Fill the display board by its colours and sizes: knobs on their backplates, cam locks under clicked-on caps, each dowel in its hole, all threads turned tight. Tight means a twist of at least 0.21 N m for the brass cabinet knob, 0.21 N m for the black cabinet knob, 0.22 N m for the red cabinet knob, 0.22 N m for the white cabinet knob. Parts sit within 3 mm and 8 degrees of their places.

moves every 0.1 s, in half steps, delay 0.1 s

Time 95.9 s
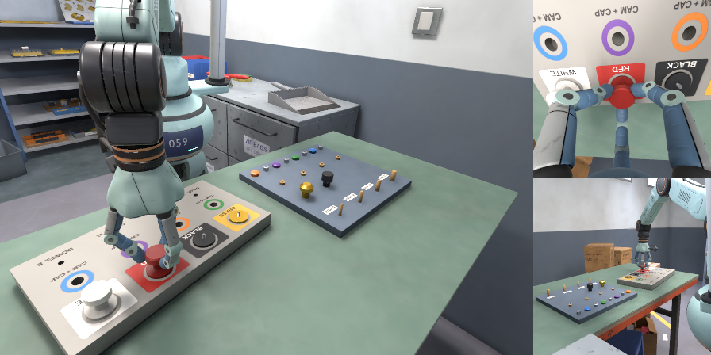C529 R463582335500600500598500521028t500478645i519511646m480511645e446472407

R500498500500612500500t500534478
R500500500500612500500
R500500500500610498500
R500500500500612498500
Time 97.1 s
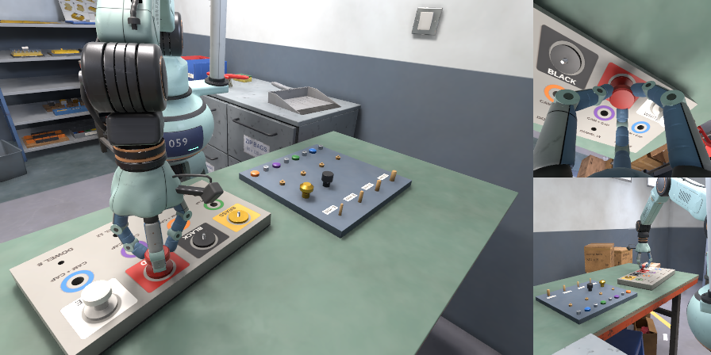C529 R463582335500600500432500427028t500478645i519511646m481512645e446472407

R500500500500612498500
R498500500500612498500
R500500500500608500500i458478462
R500500500500598500500
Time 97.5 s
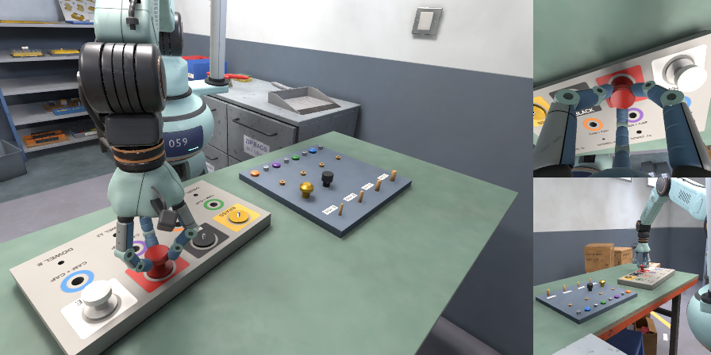C529 R463582335500600500400500503028t500478645i519510646m481511645e446472407

R500500500498582500500
R500500500498552500500t500532480i459479465m539477466
Rt500529483i462481470m537478471
R500500500500502500500t500524488i467484477m532481478
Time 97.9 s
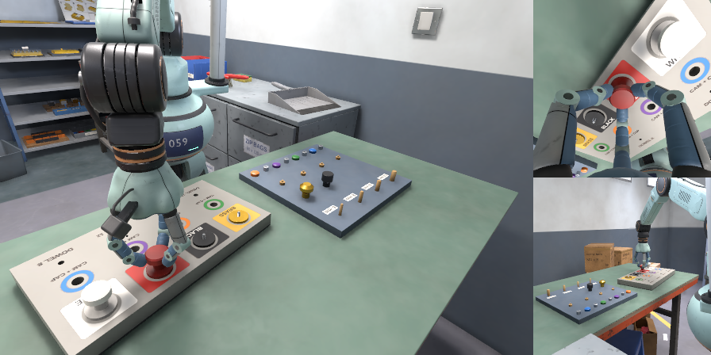C529 R463582335500600500413500550028t500478645i519511646m480511645e446472407

hold
Rt500519491i474487484m525485485
R500500500t500507497i490495496m510495496
R500498500t500499500i501500500m499500500
Rt500497500i502501500m498501500
R500500500500494500500t500496500i503502500m497502500
R500500500500464500500
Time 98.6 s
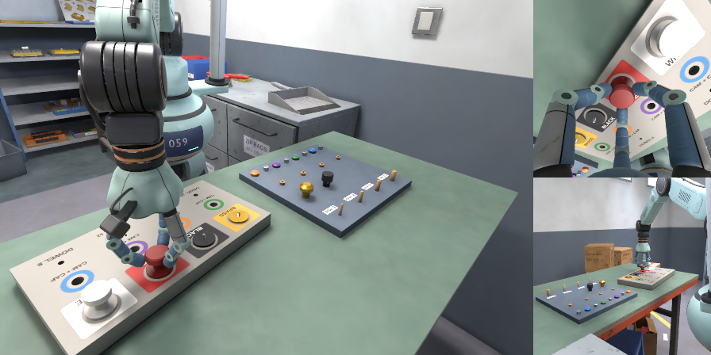C529 R463582335500600500413500549034t500475646i522512647m478513646e446472407

R500500500500432500500t500499500
R500500500500408500500t500499500i503502500m498501500
R500500500500394502500t500498501
R500500500500390502500
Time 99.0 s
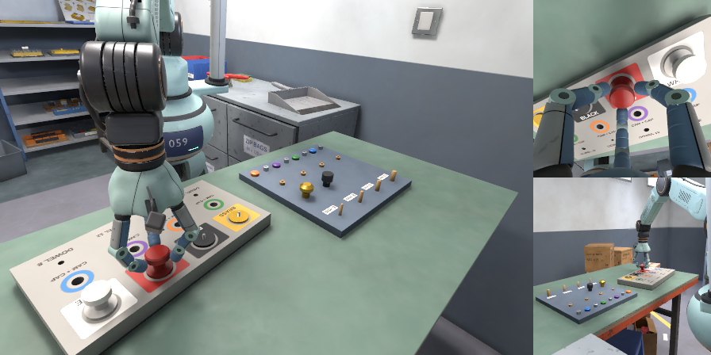C529 R463582335500600500400500496040t500473646i524514647m476514646e446472407

R500500500500390500500t500498501
R500500500500390500500m499501500
R500500500500392502500
R500500500502388502500
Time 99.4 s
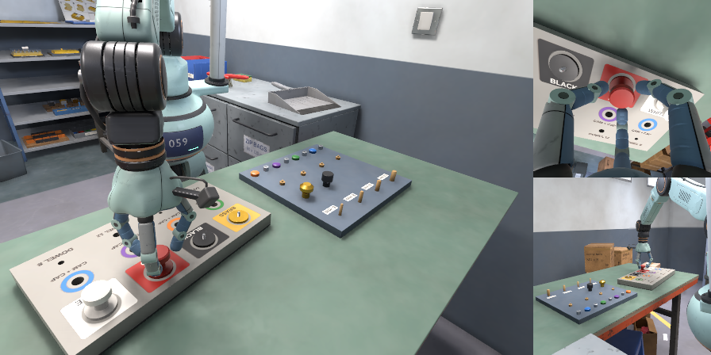C529 R463582335500600499436500423043t500471647i526515647m475515646e446472407

R500500500502388500500
R500500500500390500500
R500500500500390500500
R500500500500390502500
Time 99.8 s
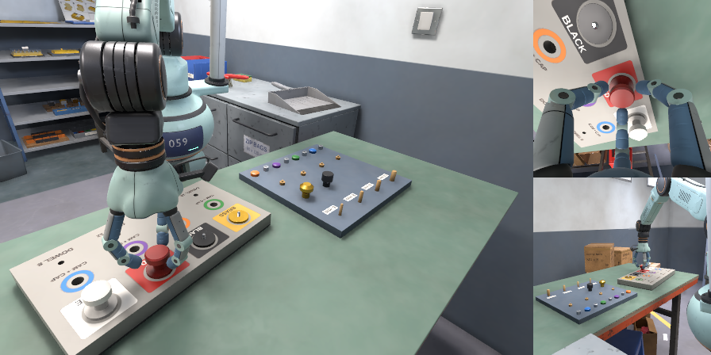C529 R463582335500600500515500401043t500470647i526515647m474515646e446472407

R500500500500390502500
R500500500500388500500
R500500500500388500500
R500500500500390502500
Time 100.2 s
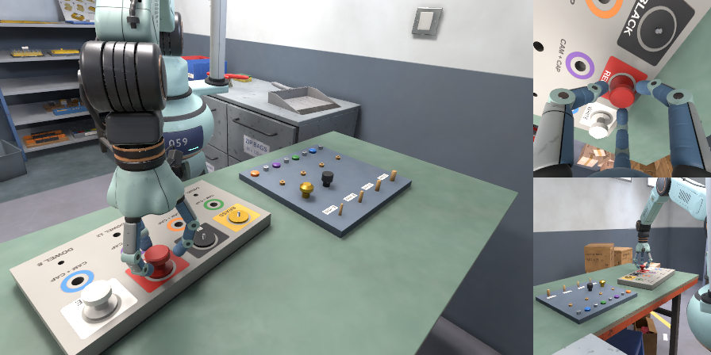C529 R463582335500600500584500445043t500470647i526515647m474515646e446472407

R500500500500388502500
R500500500500390502500
R500500500500390500500
R500500500500390500500
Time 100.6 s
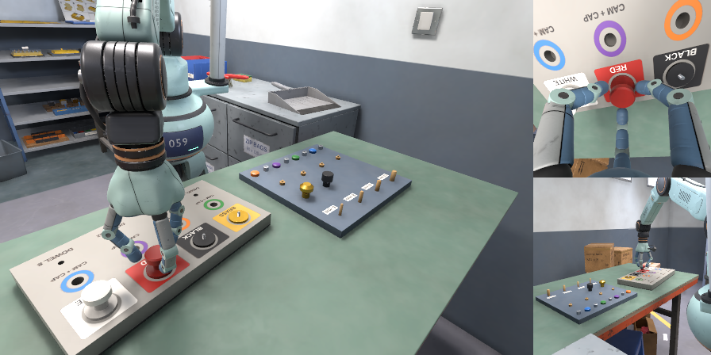C529 R463582335500600500596500526043t500470647i526515647m474515646e446472407

R500500500500390502500
R500500500500390502500
R500500500500390502500
R500500500500402500500
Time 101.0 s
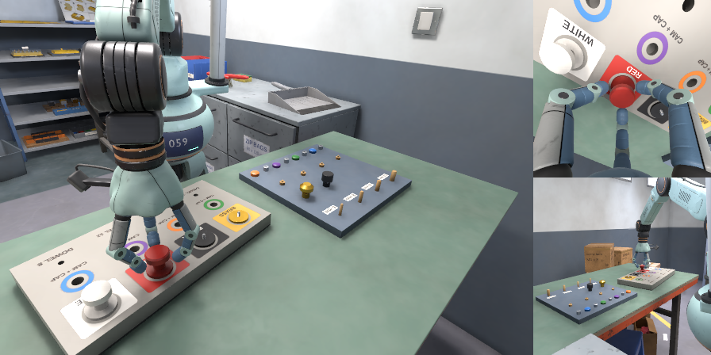C529 R463582335500600500545500589043t500470647i526515647m474515646e446472407

R500500500500418500500
R500500500500450500500
hold
R500500500500498500500
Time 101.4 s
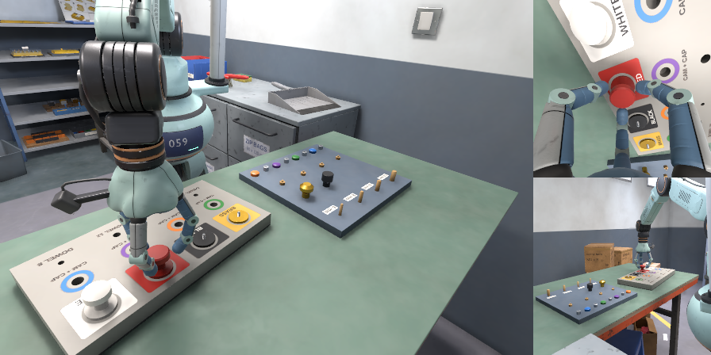C529 R463582335500600500496500600043t500470647i526515647m474515646e446472407

hold
Rt500505500i496498500m503498500
hold
Rt500505500i496498500m503498501
Rt500505500i496497500m503498500
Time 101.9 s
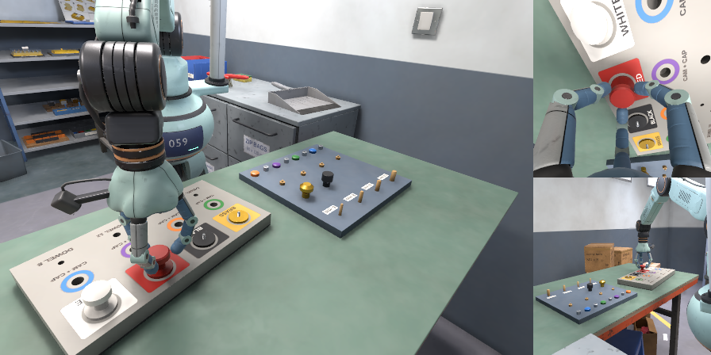C529 R463582335500600500496500600037t500475647i523513647m476514646e446472407

Rt500501500i496497500m504498500
Ri500499500m504497500
Rt500503499i498499499m501499500
Rt500518492i480489489m518489490
Rt500529485i467481478m531482479
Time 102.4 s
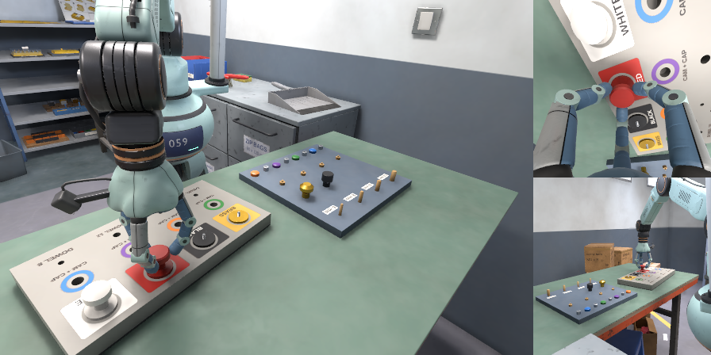C529 R463582335500600500496500600032t500476647i521512647m479512647e446472407

Rt500529484i466480476m533481477
R500500502500506500500
R500500502500536500500
R500500500500568500500m531481478
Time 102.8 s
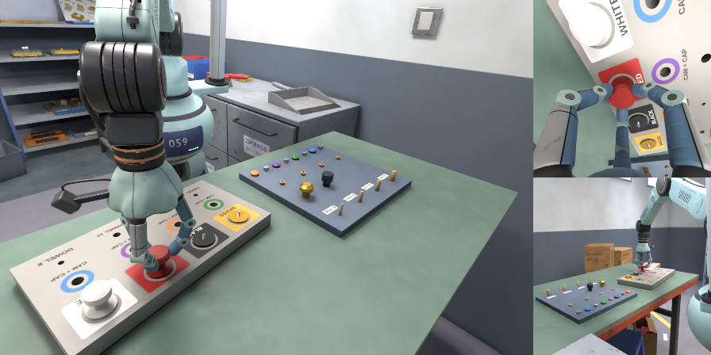C529 R463582335500600500502500600029t500478646i520511646m481512646e446472407

R500500500500592500500t500531481i464479472m535479473
R500500502500604500500t500528485i467481477m531481478
R500500502500610498500t500529483i465480474m533480475
R500500500500610498500t500532480i462478469m536477470
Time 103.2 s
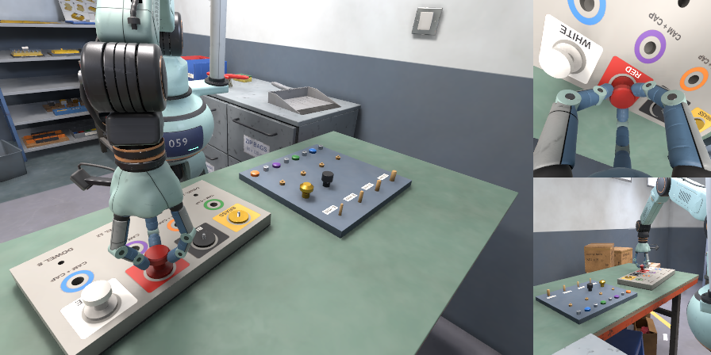C529 R463582335500600500559500581029t500478646i520511646m481512646e446472407

R500500500500612500500t500535477i459477464m539476465
R500500500500612500500t500537475i458476461m541475462
R502500500500612498500i458476462
R502500500500612498500
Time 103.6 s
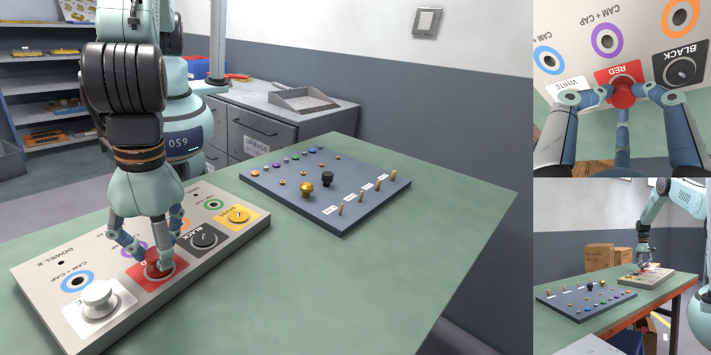C529 R463582335500600500600500499028t500479646i519511646m481512646e446472407

R502500500500610498500
R502500500500612500500
R500500498500612500500
R500500498498612498500
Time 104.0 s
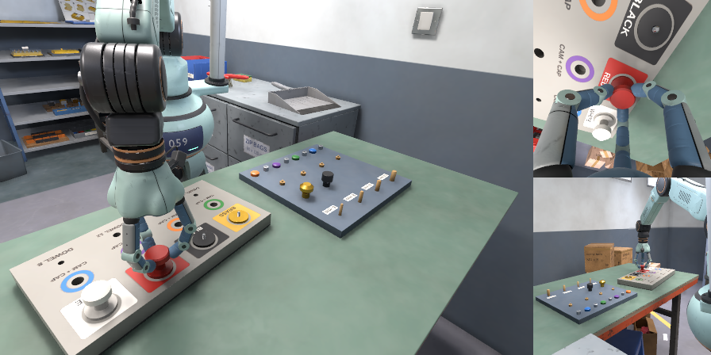C529 R463582335500600501566501425028t500479646i519511646m481512646e446472407

R500500498498610498500
R500500498500610500500
R500500498500612500500t500536476m540474463
R500500498498612500500
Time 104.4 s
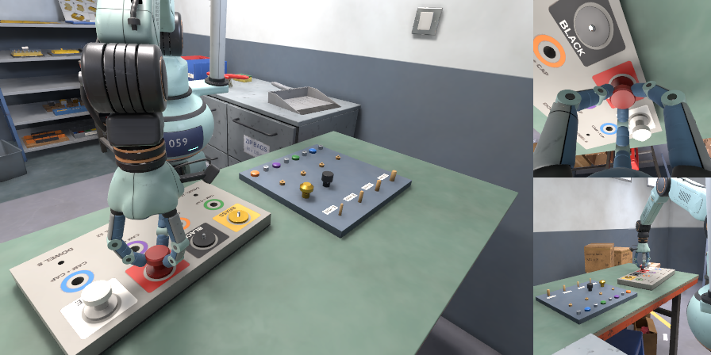C529 R463582336500600500499500400028t500479646i520511646m481512646e446472407

R500500498498612498500
R498500498500610498500
R498500498500610500500
R498500500500610500500
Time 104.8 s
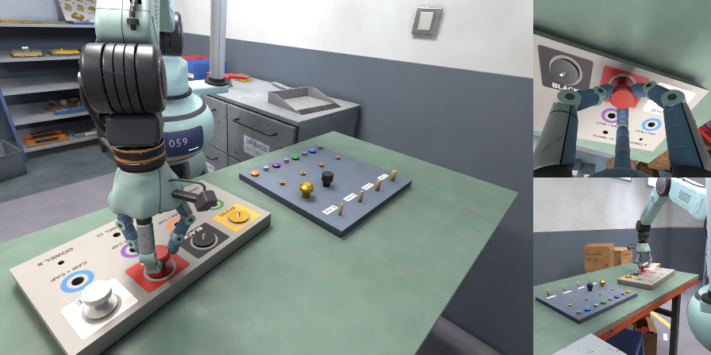C529 R463582335500600501418501443028t500479646i519511646m481512646e446472407

R498500500498610500500
R498500500498610500500
R498500500500600500500
R498500500500582500500
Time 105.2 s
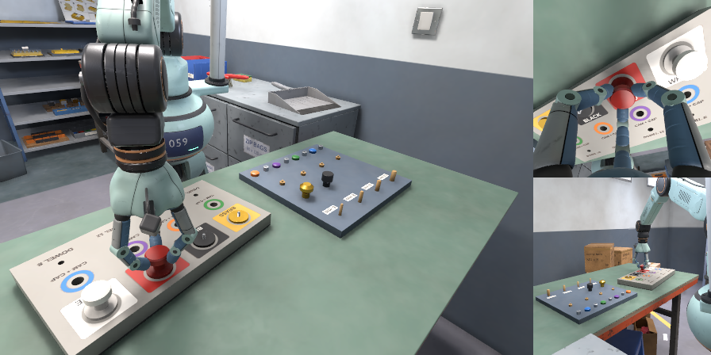C529 R463582335500600500403500522028t500479646i519511646m481512646e446472407

R498500500500548500500
R498500500500518500500m540473462
hold
hold
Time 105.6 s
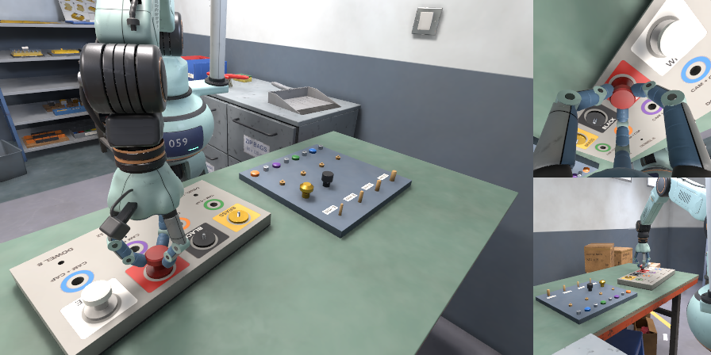C529 R463582335500600500414500551028t500479646i519511646m481512646e446472407

Rt500529484i465480475m533478475
R498498502t500510496i487492494m513491494
Rt500499500i501500500m499500500
R498500500500494500500t500497500i502502500m498502500
R500500500500464500500t500496500i503503500m496503500
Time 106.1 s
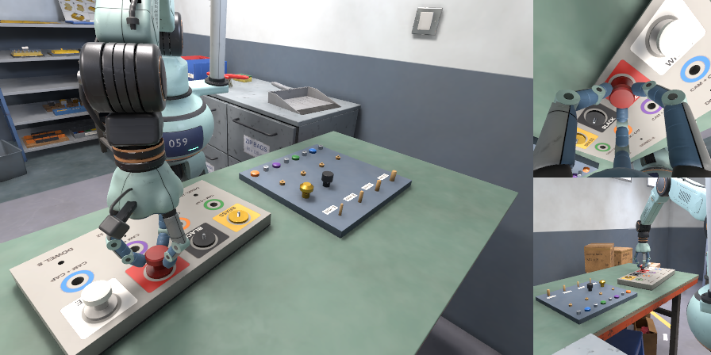C529 R463582335500600500414500551031t500476646i520511646m480512646e446472407

R500500500500430500500t500495500i505503500m496503500
R500500500500406502500
R500500500500396502500
R500500500500390500500m499500500
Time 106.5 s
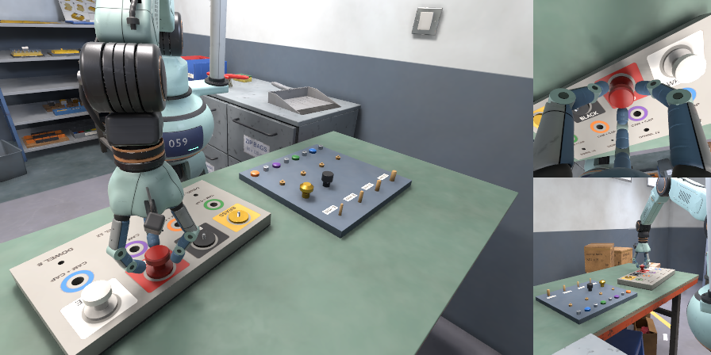C529 R463582335500600500400500496043t500471647i525515646m475515646e446472407

R500500500500390500500
R500500500500390500500
R500500500500388500500
R500500500500388502500
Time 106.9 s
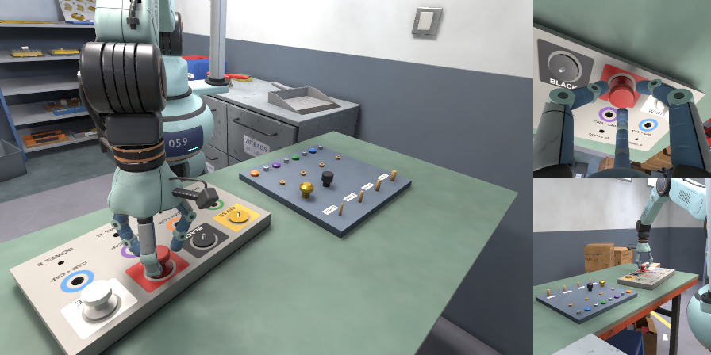C529 R463582335500600500436500423043t500470647i526515646m474515646e446472407

R500500500500388502500
R500500500500390502500
R500500500500388500500
R500500500502388500500
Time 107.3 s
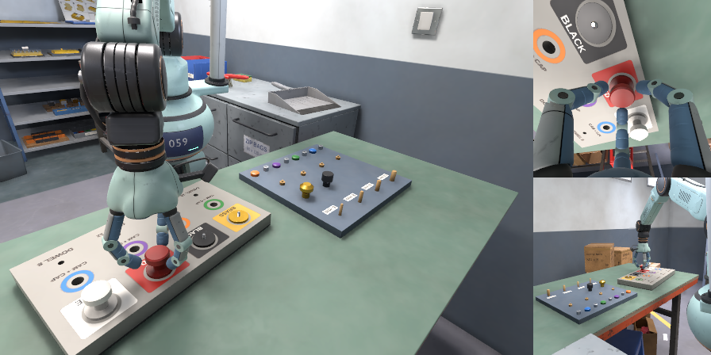C529 R463582335500600499515499401044t500470647i526515646m474515646e446472407

R500500500502390502500
R500500500500390502500
R500500500500388500500
R500500500500390500500
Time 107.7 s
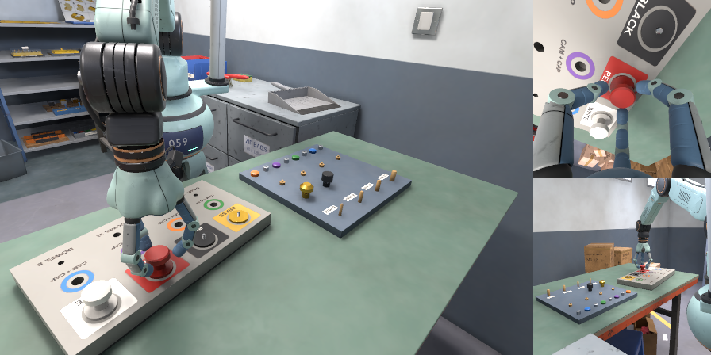C529 R463582335500600500584500445044t500470647i526515646m474515646e446472407

R500500500500388500500
R502500500500388502500
R500500500500388502500
R500500500500388500500
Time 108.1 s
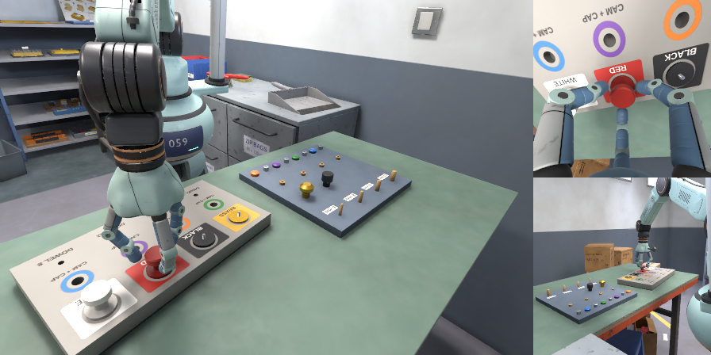C529 R463582335500600500597500526044t500470647i526515646m474515646e446472407

R500500500500390500500
R500500500500388500500
R500500500500390502500
R500500500500400502500
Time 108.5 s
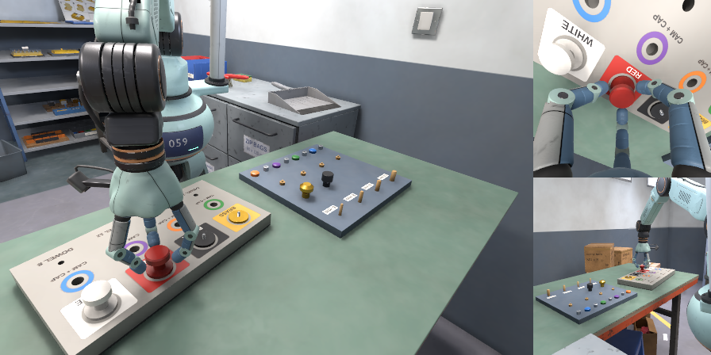C529 R463582335500600500544500590044t500470647i526515646m474515646e446472407

R500500500500418500500
R500500500500450500500
hold
hold
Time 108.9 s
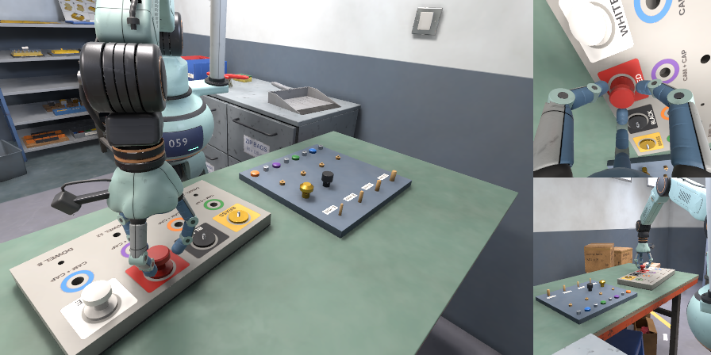C529 R463582335500600500496500600044t500470647i526515646m474515646e446472407

hold
Rt500505500i496498500m504498500
hold
Rt500505500i496498500m504498500
Rt500505500i496498500m504498500
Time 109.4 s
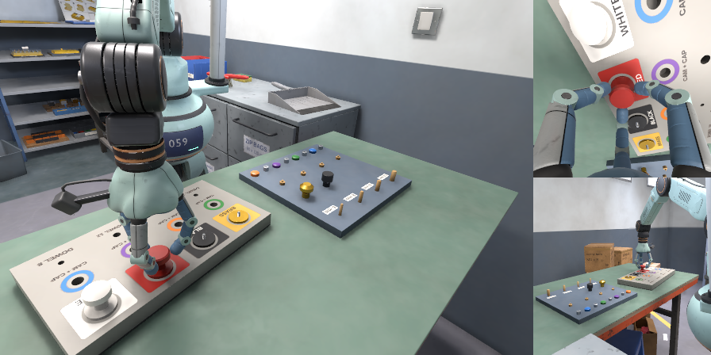C529 R463582335500600500497500600036t500475647i523513646m477513646e446472407

Rt500505500i496498500m504498500
Rt500499500i499499500m499500500
Rt500514493i482490491m517489491
Rt500529484i467481476m534480476
Rt500531482i464479473m536479473
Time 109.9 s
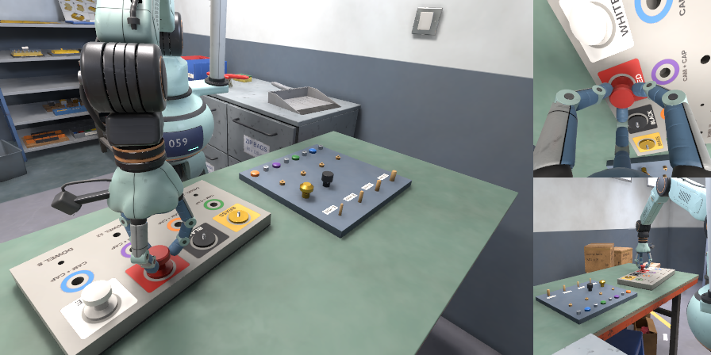C529 R463582335500600500497500600030t500477646i520511646m480512646e446472407

Rt500527485i468482478m532482478
R500498502500518500500
R500500502500552500500
R500500500500582498500t500528484i466481476m533480476
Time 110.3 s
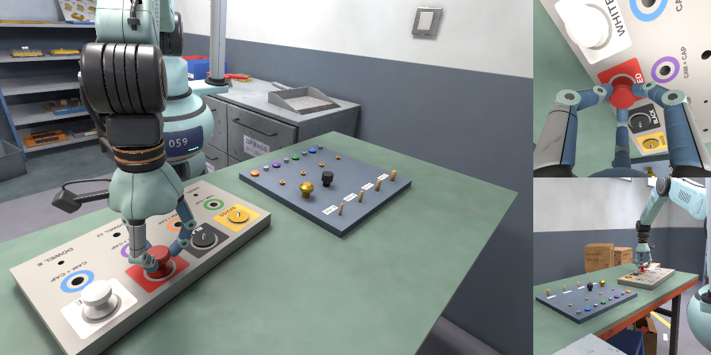C529 R463582335500600500508500600029t500478646i520511646m480512646e446472407

R500500502500600498500t500531481i463479471m537478471
R500500502500608500500t500534478i460478466m540477466
R500500500500612500500t500536476i459477463m541476463
R500500500500610500500
